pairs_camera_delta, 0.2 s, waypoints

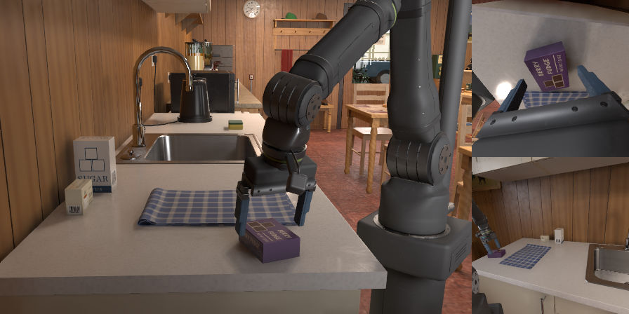R 60 112 751, -11 89 45, -92 8 -38, 103. Camera 330, 1 -97 -23

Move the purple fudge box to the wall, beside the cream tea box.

position x=-3 y=+21 z=+11 rotation rx=+0.0 ry=-0.1 rz=+0.0 grip=-22
